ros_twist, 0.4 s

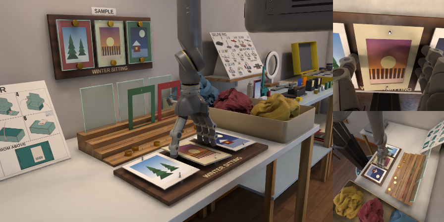R 404 -134 53, 0 0 -100, -28 -96 0, 141, tips 0 -82 178, 30 82 179, 0 82 179, -30 82 179. Camera 16 666 401, 50 -83 -25, -86 -51 -3

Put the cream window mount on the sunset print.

twist: {linear: {x: 0.000, y: -0.001, z: 0.067}, angular: {x: 0.00, y: 0.00, z: 0.00}}
gripper: {position: 0.152}
thumb: {thumb_x: 0.000, thumb_y: -0.009, thumb_z: -0.004}
index: {index_x: 0.000, index_y: 0.003, index_z: -0.001}
middle: {middle_x: 0.000, middle_y: 0.003, middle_z: 0.000}
ring: {ring_x: 0.000, ring_y: 0.003, ring_z: -0.001}
